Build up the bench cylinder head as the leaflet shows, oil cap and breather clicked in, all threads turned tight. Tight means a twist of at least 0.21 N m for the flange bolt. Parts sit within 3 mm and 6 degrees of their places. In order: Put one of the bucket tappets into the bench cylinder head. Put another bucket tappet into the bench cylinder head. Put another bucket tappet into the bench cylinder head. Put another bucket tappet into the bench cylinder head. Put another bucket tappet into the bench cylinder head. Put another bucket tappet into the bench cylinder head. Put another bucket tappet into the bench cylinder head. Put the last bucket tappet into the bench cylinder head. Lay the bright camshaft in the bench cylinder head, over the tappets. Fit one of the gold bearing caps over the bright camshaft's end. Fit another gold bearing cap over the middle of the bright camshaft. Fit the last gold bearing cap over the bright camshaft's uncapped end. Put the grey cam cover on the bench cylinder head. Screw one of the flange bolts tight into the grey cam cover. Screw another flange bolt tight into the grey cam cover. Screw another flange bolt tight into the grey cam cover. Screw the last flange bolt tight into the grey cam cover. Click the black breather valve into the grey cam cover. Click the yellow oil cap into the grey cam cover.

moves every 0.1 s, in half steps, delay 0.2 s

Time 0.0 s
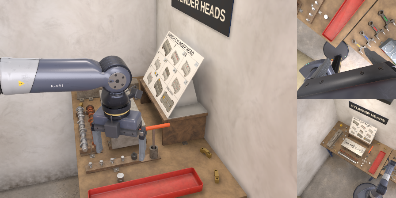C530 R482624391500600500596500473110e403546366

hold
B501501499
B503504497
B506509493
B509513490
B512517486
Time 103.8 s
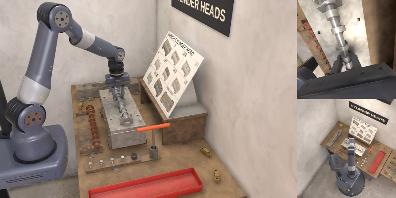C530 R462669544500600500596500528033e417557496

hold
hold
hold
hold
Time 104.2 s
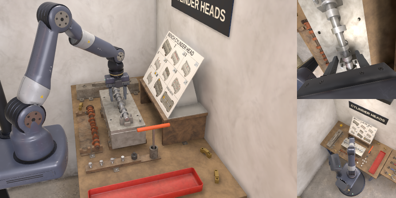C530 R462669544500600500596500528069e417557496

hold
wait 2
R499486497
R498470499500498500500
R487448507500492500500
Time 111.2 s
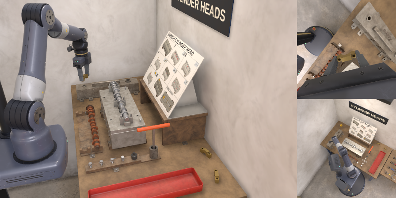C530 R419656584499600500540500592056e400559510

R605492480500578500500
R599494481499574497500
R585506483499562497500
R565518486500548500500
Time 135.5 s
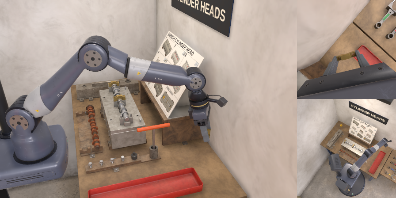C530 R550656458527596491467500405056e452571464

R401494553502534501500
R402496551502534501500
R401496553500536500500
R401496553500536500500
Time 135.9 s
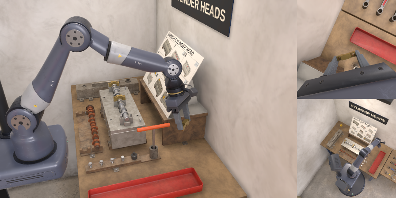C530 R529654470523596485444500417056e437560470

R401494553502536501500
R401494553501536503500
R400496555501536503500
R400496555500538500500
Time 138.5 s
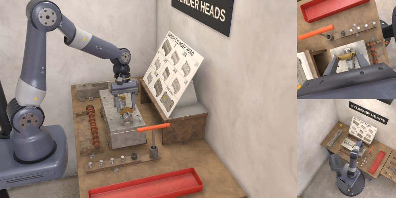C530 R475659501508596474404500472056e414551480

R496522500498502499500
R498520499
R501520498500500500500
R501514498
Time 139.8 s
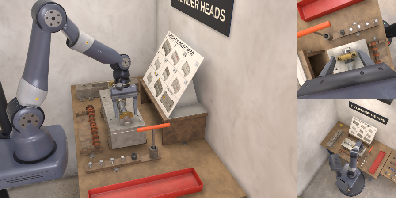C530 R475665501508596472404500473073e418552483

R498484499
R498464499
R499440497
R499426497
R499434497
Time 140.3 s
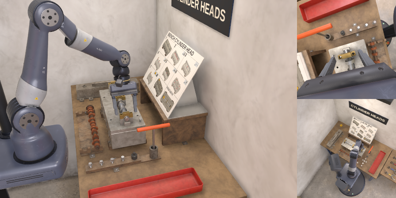C530 R475658501508596472404500472073e414550480

R499456497
R501478498
hold
hold
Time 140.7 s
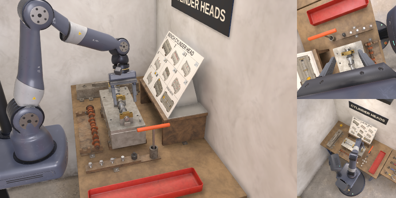C530 R475648501508596472404500473073e409548477

R498500499
B500501500
B500506500
B500517501
B500529501
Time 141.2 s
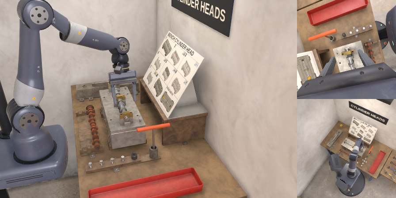C530 R475648501508596472404500473073e409548478

B500540502
B499549502
B499556503
B499561503
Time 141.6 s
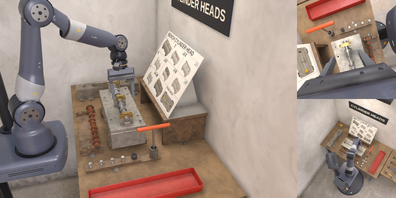C530 R471648515508596472404500472073e404548494

R500498500 B500564503
B500564502
B499561503
B499558503
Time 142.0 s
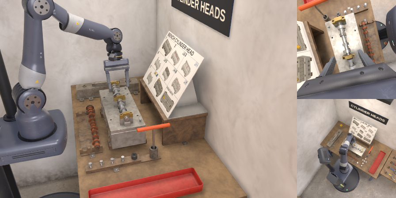C530 R463647542509596472404500471073e397548521

B500551502
B500542502
B500532502
B500521501
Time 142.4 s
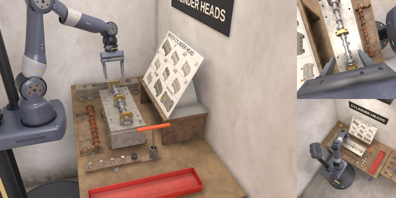C530 R456647567509596472404500471073e390548543

B500509500
hold
hold
hold
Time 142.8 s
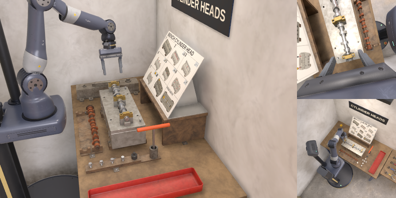C530 R454647573509596472404500470073e388548548

hold
hold
hold
R499486497500500500471
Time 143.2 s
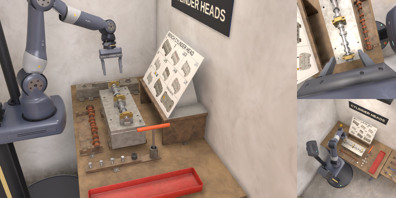C530 R453647574509596472404500470073e388548548

R498474504500496500500
R490482529504478502500
R482502556509456505500
R473526578511440505500
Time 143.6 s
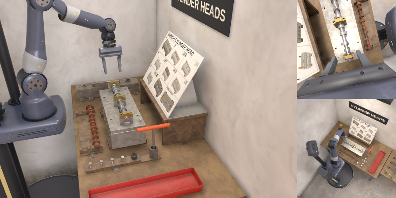C530 R453644576510596474407500464050e386548547

R471544588512432508500
R468554594511426510500
R468554594510426512500
R466552593509428514500
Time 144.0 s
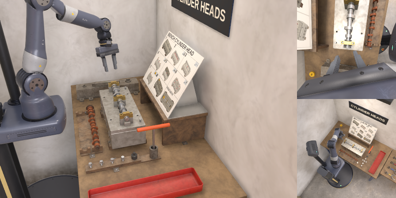C530 R448651593514598486430500428044e387549553

R465554594506426514500
R467552591504428513500
R465554590503428515500
R468554580502434514500
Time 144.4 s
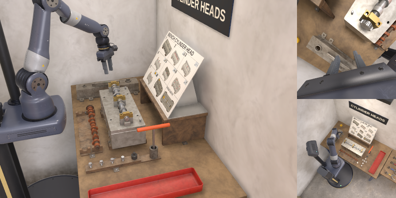C530 R441663613509600497478499402044e392554565

R474554563501446512500
R484546537501470507500
R494534512501488503500
R499514497
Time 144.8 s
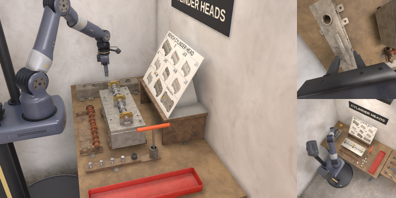C530 R435675629500600499523499403044e397562577

R500504496
hold
hold
hold
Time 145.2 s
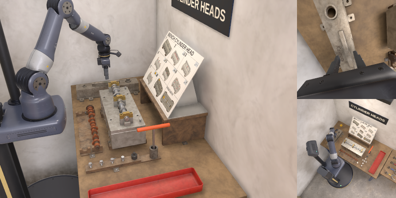C530 R435678630500600500525500403044e398563578

hold
hold
hold
R500498496
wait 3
R501510498
R502524496
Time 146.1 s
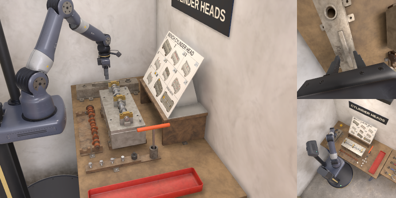C530 R435678630500600500525500403044e398563578

R503536495501502498500
R502540496
R502536496
R499526497
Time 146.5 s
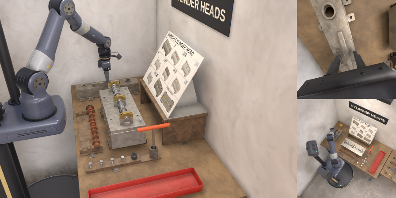C530 R435684629500600500524500403044e400566581

R499512497
R499502497
hold
hold
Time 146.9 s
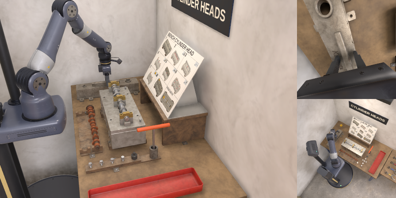C530 R435689629500600500524500403044e402568582

R498498499502500501460
R499498497502500501460
R499498497500500500460
R501498498500500500466
hold
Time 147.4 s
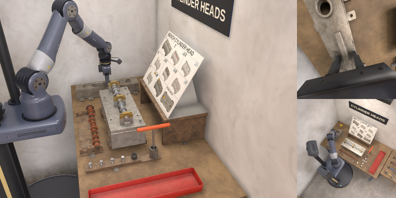C530 R435689629500600501524501403030e402568582

hold
R499500497
hold
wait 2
R499486497
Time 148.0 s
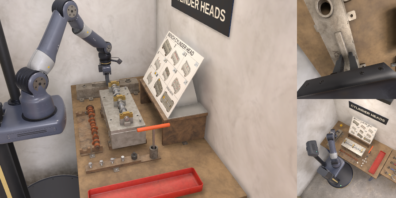C530 R435689629500600500524500403018e402568582

R499468497
R501432498
R501402498
R501380498
R499374497501498498500
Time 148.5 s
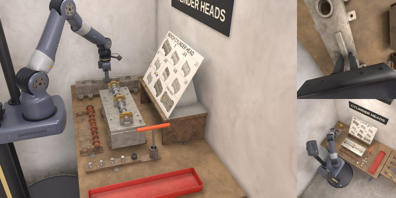C530 R435678629499600500524500403018e398563577

R503376490501494498500
R509384478503488499500
R518396460503480499500
R525412443501472498500
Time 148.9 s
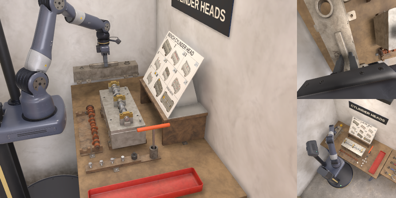C530 R436652627499600500529500404018e391555566

R528434431501466498500
R530452428503464499500
R528470427500466500500
R529478430500466500500
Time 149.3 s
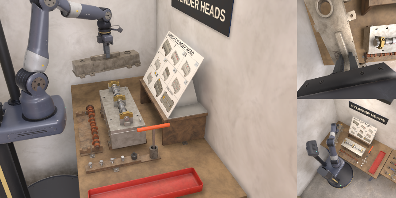C530 R442639613500600500553501415018e388550555

R529486430500466500500
R530488428501466498500
R531490426500466500500
R530490428500466500500
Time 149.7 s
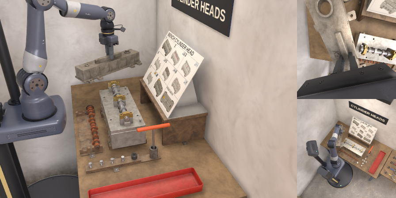C530 R450637596500600500577500436018e386548548

R530490428500464500500
R529488430500466500500
R529488430500466500500
R530490428500466500500
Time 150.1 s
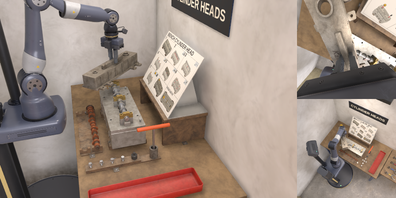C530 R455636582500600500590500457018e386547543

R528490427500466500500
R528490427498466499500
R530490428498464499500
R530490428500464500500
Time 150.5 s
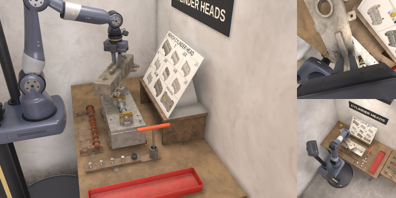C530 R462635566500600501599500484018e387547540

R529490430500466500500
R530490428498466499500
R527492433498466499500
R523498442499472502500
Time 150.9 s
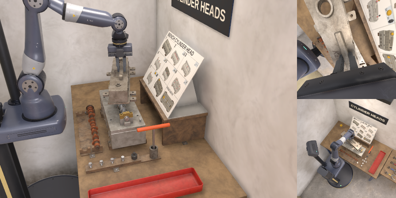C530 R469635551500600501599500513018e390548537

R515508463499482502500
R505516482498494499500
R498508495
R498498499500500500500
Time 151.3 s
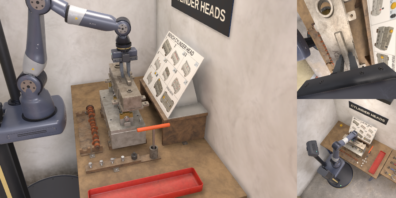C530 R472638542500600500596500528018e393549535

hold
hold
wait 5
R496492500
hold
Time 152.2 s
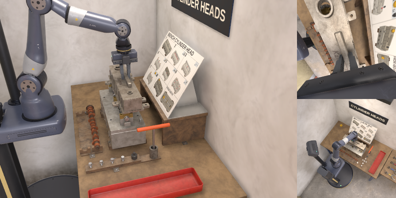C530 R472639542500600500596500528018e394549535

hold
hold
R487494495499500502500
R477500493
R470506489
